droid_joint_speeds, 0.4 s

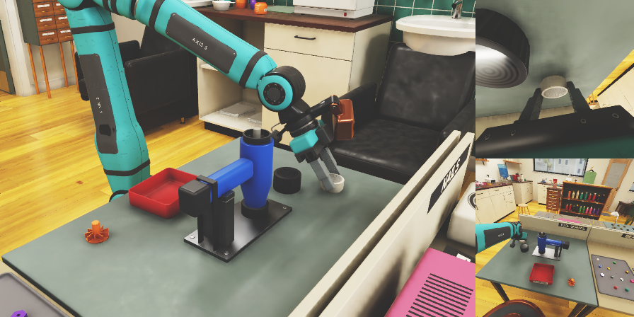R joints -6 -15 131 0 30 0, 588 59 25, 56 6 -83, -11 99 0, 48. Camera 870 -783 477, -48 77 -42, 85 53 1

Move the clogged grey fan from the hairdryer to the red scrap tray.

[0.00, 0.00, 0.00, 0.00, 0.00, 0.00, 0.42]
